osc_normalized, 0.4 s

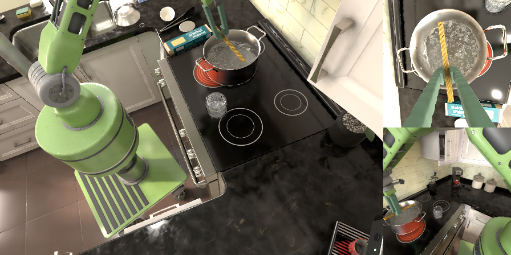R 786 13 201, 20 -7 -98, -97 8 -21, 14. Camera 199 -730 972, 19 47 -86, 80 -58 -14

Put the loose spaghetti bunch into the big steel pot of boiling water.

[0.031, -0.082, -0.227, 0.440, -0.013, 0.015, 0.89]
